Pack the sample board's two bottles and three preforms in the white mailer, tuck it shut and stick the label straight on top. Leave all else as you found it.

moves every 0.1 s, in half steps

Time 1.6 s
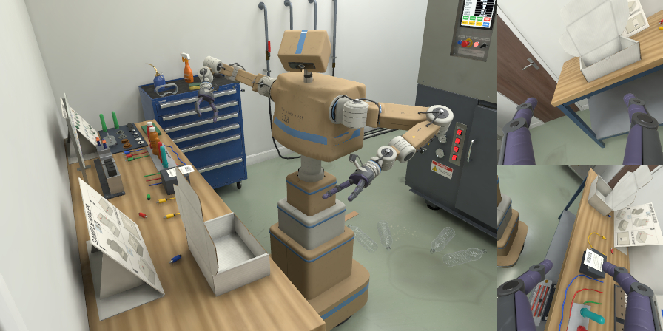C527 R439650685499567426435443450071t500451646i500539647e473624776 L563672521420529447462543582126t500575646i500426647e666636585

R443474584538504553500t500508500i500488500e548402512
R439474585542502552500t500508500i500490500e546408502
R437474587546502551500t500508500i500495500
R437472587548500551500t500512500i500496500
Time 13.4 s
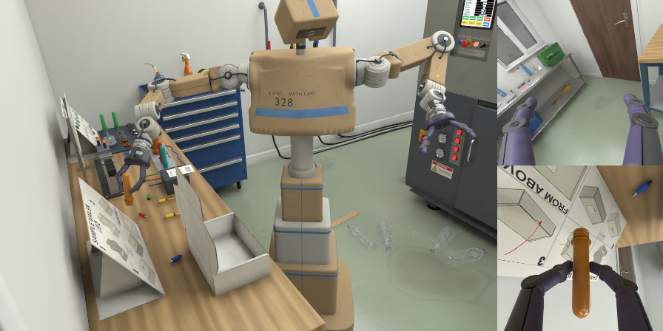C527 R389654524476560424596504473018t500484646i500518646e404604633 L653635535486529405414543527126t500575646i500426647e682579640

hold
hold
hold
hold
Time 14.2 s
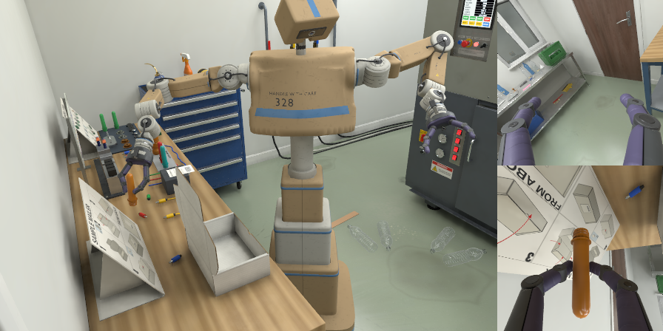C527 R392653523479562424598507479018t500484646i500518646e404601632 L654635535487529405414543526121t500569647i500432647e682579641

R566460549527452519500t500505498i500493498 Lt500492500i500511500
R579458561527446521500t500506498i500492498 Lt500494500i500511500
R584460566525442521500t500507497i500490497 Lt500495500i500511500
R588468565520442518500t500507497i500489496 Lt500494500i500511500
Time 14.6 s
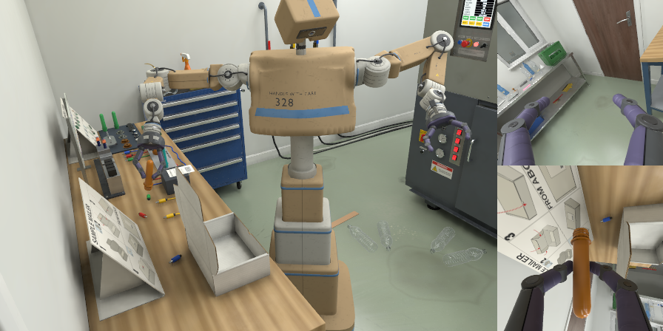C527 R408645535496574433595523520017t500485646i500518646e403591636 L654635535487529405413543525093t500557646i500447647e682579641

R593476559518442517500t500508497i500488496 Lt500493500i500511500
R600488544511440514500 Lt500492500i500511500
R602504525507442513500 Lt500492500i500511500
R600524500503444514500 Lt500492500i500512500
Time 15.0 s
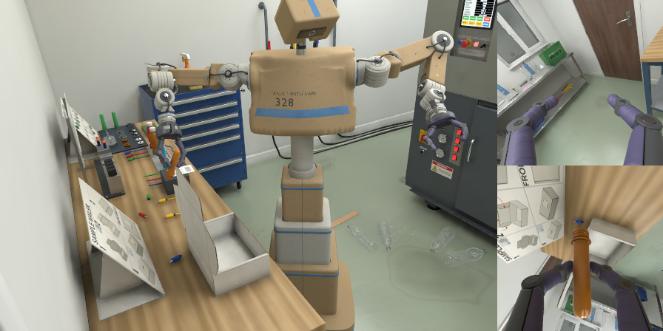C527 R429644544513580441576530557016t500485645i500518646e403590636 L654635536487529405413543525071t500548646i500460647e682579641

R591538474501450516500e505602413 Lt500492500i500512500
R583548451498456519500e517584400 Lt500492500i500512500
R578552436496460521500t500505498i500492497e526558394 Lt500490500i500506500
R573556431497466525500i500491497e532540395 Lt500488500i500506500
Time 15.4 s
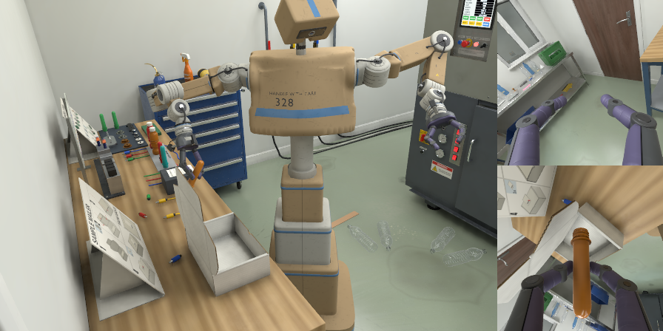C527 R444652538521581446553537576016t500485645i500518646e406608617 L654635535487529405414543525051t500539646i500472647e682579641

R566556426496468529500t500507498i500489497e538522395 Lt500488500
R561558423495470534500t500508497i500488496e549514395 Lt500496499i500508498
R556560418498472537500e556504393 Lt500487496i500521493
R551560417499474543500i500487496e572504390 Lt500497500i500499500
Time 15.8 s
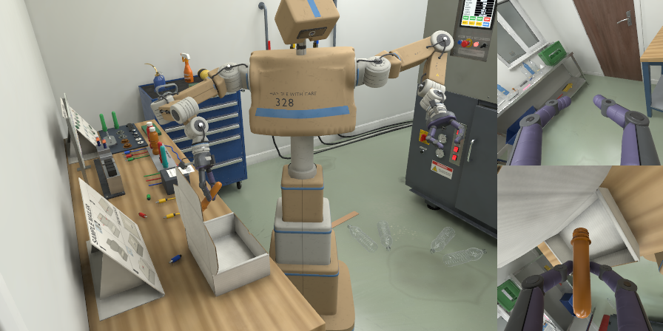C527 R459666520514585449521547586016t500485646i500518646e416611595 L654635535487529405413543525027t500526645i500482645e682579641

R547560414500474547500
R545560416503474551500
R545560416504476556500
R542554419503478561500
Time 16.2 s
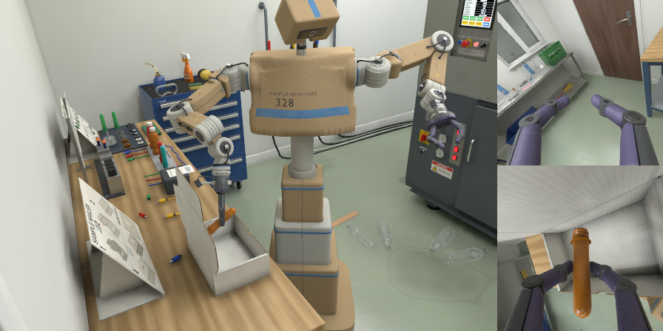C527 R468679502493588452487546588016t500485645i500517647e437613574 L654635535487529405413543525031t500525646i500477647e682579641

R535548425503480561500
R524536443501484551500
R514524462498490537500
R502512483496496521500
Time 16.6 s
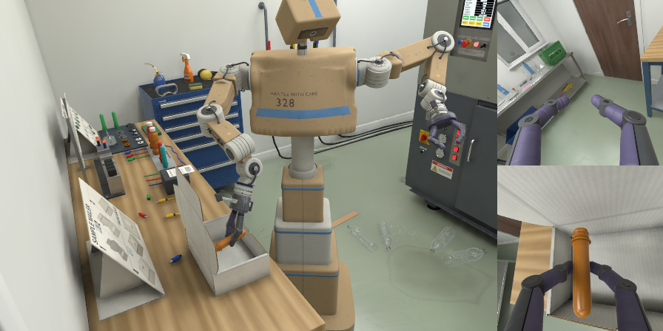C527 R474686489468581452461535585016t500485645i500517647e462613563 L655635535487529405413543525032t500525646i500476647e681579642

R497506497498500509500
Rt500506498i500489496
Rt500504499i500493498
Rt500503499i500495498
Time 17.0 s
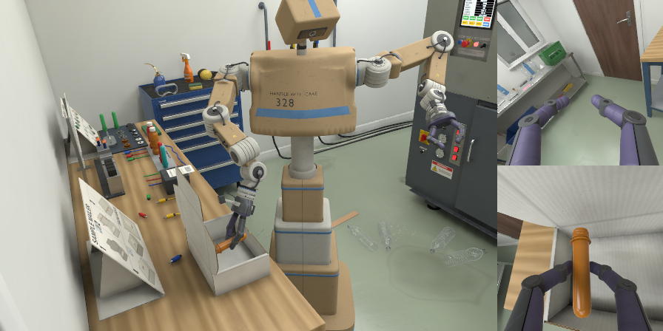C527 R474687488465580451459534585017t500485646i500517647e465613563 L654635535487529405413543525032t500525646i500476647e681579642

hold
hold
R497498503i500494498
hold
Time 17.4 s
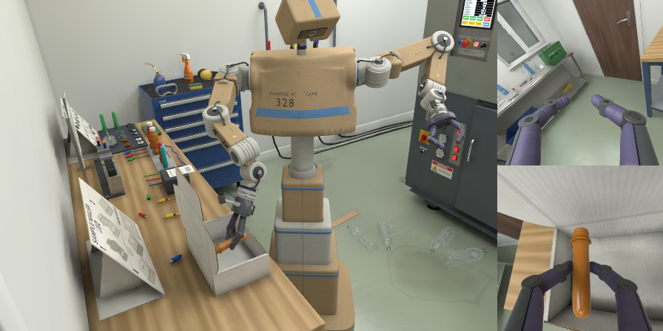C527 R474687488465580451459534585017t500484646i500518646e465613563 L655635535487529405413543525032t500525646i500476647e681579642

R497498505
hold
hold
R490518500
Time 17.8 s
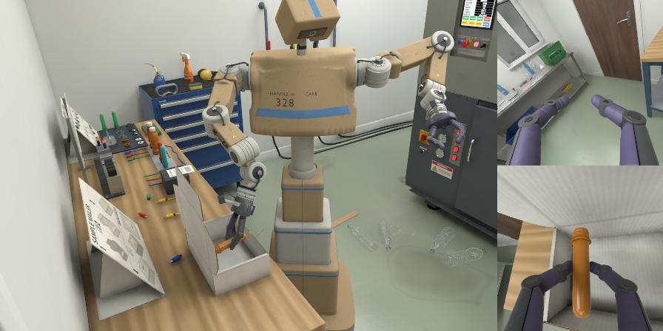C527 R473688488465580451459534585017t500484646i500518646e465613563 L655635535487529405413543525032t500525646i500476647e681579642

R481540496500498500500
R479558496i500493498
R481562496t500505498i500492497
R488562501t500506498i500491497
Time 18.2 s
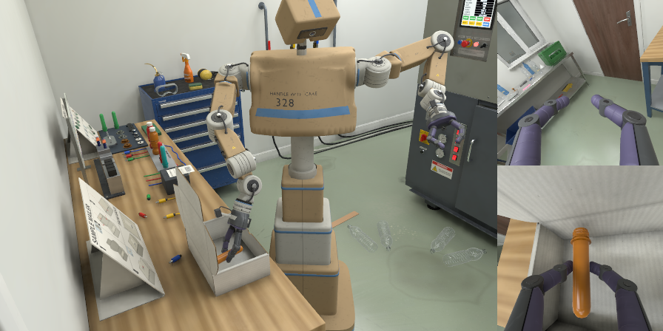C527 R470699487465580451459534585017t500484646i500518646e467619564 L654635535487529405413543526032t500525646i500476647e681579642

R494554501t500507498i500489497
R498542502t500507497i500488496
R498528502t500506498i500491497
R498512502t500502499i500497499
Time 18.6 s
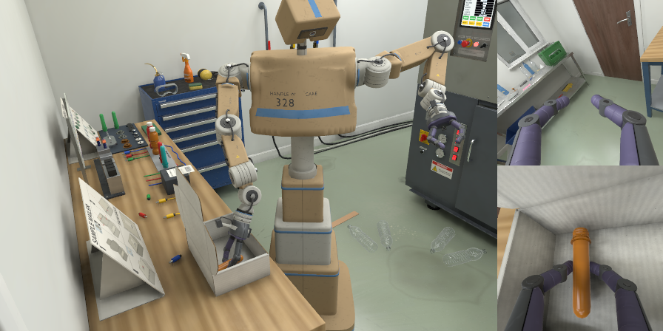C527 R469709486465580451459534585016t500485646i500517646e474624566 L655635535487529405413543525032t500525646i500476647e681579642

Rt500499500i500501500
Rt500496500i500503500
Rt500495500i500505500
Rt500492500i500507500
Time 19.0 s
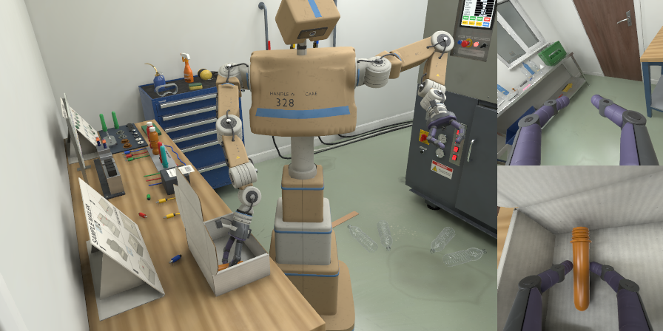C527 R469709486465580451458534584023t500481646i500521647e475624566 L655635535487529405413543525032t500525646i500476647e681579642

Rt500495500i500505500
Rt500497500i500501500
R497498505
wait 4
R499496504
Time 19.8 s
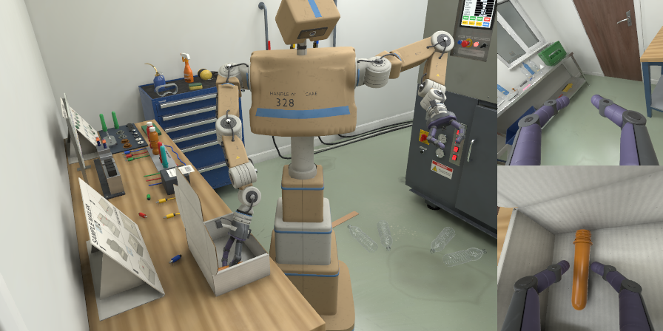C527 R469709486465580451458534584032t500476646i500524647e474624566 L655635535487529405413543525032t500525646i500476647e681579641

R499494504
hold
hold
hold
R502482508
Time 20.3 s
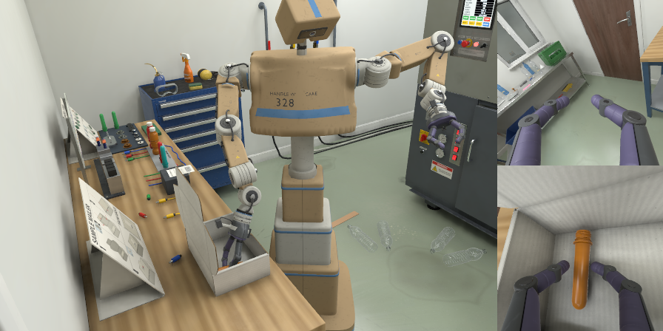C527 R469708486465580451458534584032t500476646i500524647e474624566 L655635535487529405413543525032t500525646i500476647e681579642

R505464513
R506440519500500498500
R508426527499502494500
R503428534494506483500
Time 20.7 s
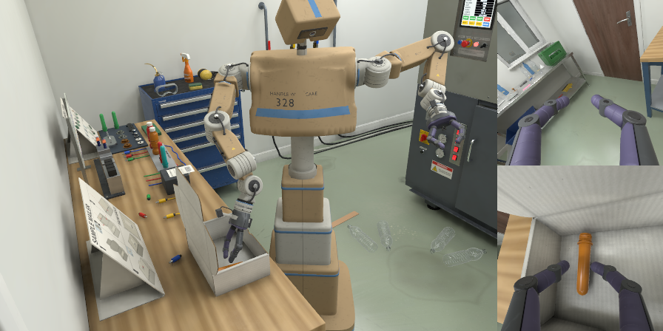C527 R471698490466580450459535584032t500476646i500524647e463619565 L655635535487529405413543526032t500525646i500476647e681579642

R497438542488510472500t500497500i500503500
R484456551480518457500e386506548
R478472558476524448500e377522572
R472480568473528442500
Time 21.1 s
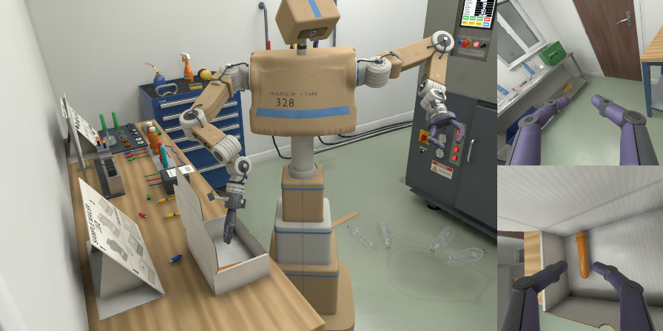C527 R470689499481580443480554582037t500473646i500526647e441619574 L655635535487529405413543526032t500525646i500476647e682579641

R471480574472530439500
R472478578473532440500
R469476583472534439500
R466476585473536440500
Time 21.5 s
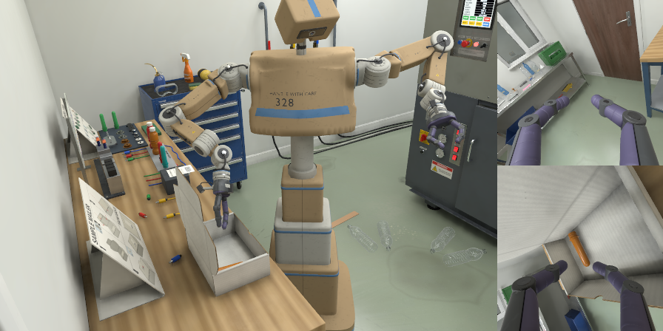C527 R465685514499571430524568569037t500473646i500527647e419622597 L654635535487529405413543526032t500525646i500476647e682579641

R462478588471536443500
R457484593472540445500
R452490597470542447500
R446498600469546453500
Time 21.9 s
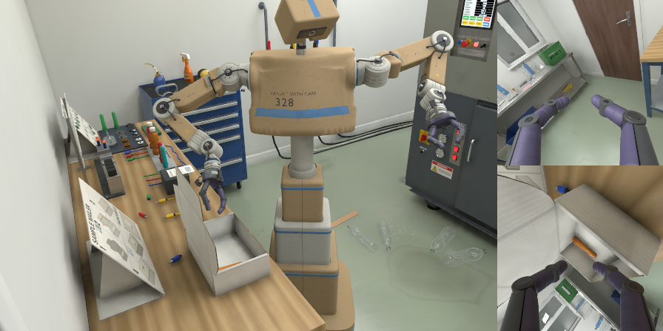C527 R457681532503556418566561544038t500473646i500527647e409621622 L654635536487529405413543526032t500525646i500476647e682579641

R443506603467550460500
R440510607468556468500
R440512609470558476500
R448512597476556485500e558582575
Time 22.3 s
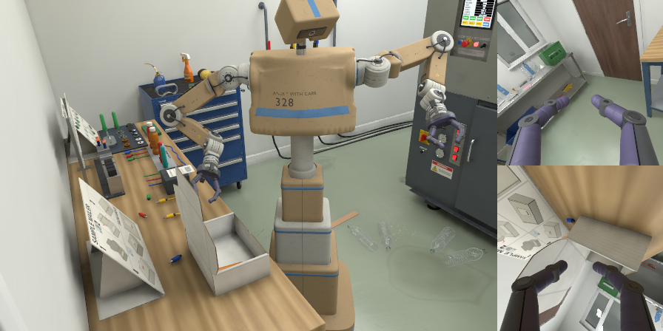C527 R445682552484540410589546505038t500473646i500527647e413631635 L654635536487529405413543526032t500525646i500476647e682579641

R456512588481552490500e570576603
R457510583486552491500e584564623
R451508593486558491500e604554631
R445508602488562492500e619542623
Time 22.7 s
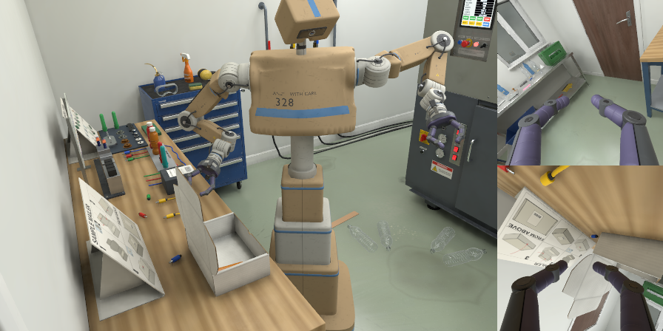C527 R436684570456533417587537468038t500473646i500527647e429643658 L654635536487529405413543525032t500525646i500476647e682579641

R442510607490564492500e623530604
R442510607490564492500e620520582
R443510603490562492500e614514561
R444508600492560492500e606508546
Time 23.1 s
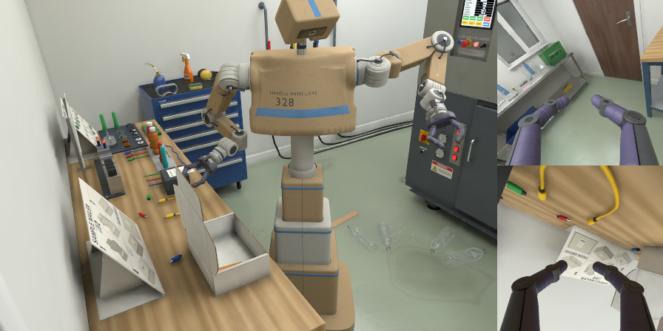C527 R423686592426532441567528432038t500473646i500527647e452647676 L655635536487529405413543525032t500525646i500476647e682579641

R443508603492558492500e603502539
R446506600492554492500e594498528
R445506602490554490500e593496521
R447506602490552490500e585496512
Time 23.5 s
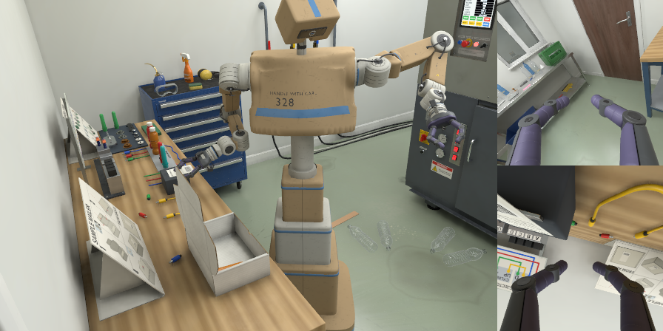C527 R412687614411535471537520409038t500473646i500527647e471647683 L655635536487529405413543525032t500525646i500476647e682579641

R449504603488550490500e579496503
R453502604488548490500e571498497
R455502604489548488500e558500491
R460502605489546488500e529502494
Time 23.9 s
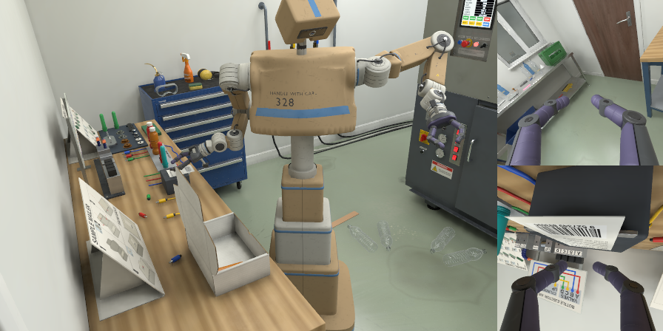C527 R402688636408540500505510401038t500473646i500527647e485646683 L655635536487529405413543525032t500525646i500476647e682579641

R462502609487548488500e519504492
R467502610489550488500e510508492
R475500608489548488500
R481500598490546490500e495512489
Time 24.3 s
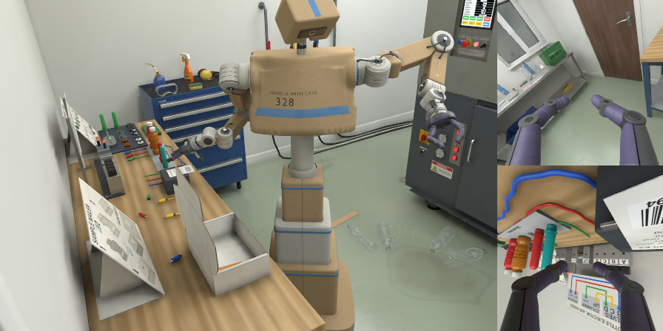C527 R395689660417549526472503404038t500473646i500527647e487646682 L655635536487529405413543525032t500525646i500476647e682579641

R485502579492538493500e500518482
R490502557495530495500e498518482
R494500528
R496500509500506498500
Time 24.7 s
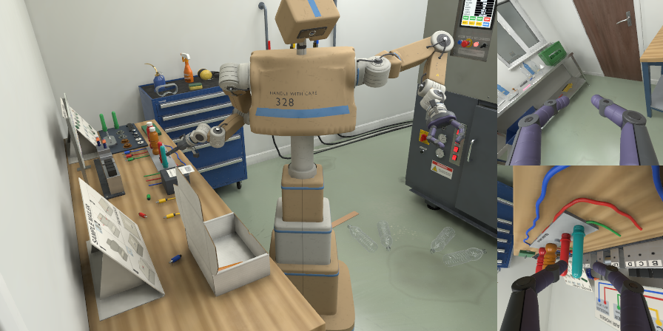C527 R394689673425553540453500412038t500473646i500527647e487648680 L655635536487529405413543525032t500525646i500476647e682579641

hold
hold
R498498498
hold
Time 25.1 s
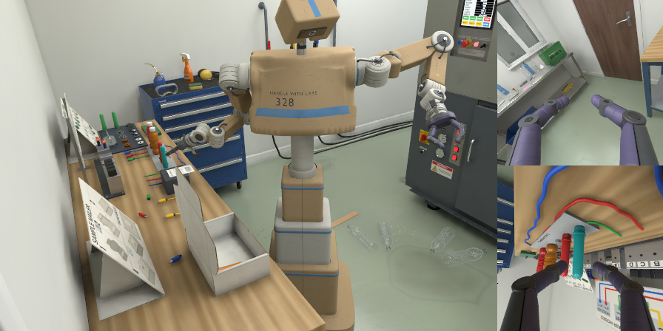C527 R394689673426553541452500412038t500473646i500527647e486648680 L655635536487529405413543525032t500525646i500476647e682579641

R489506505
R478514511
R465524520
R456530524
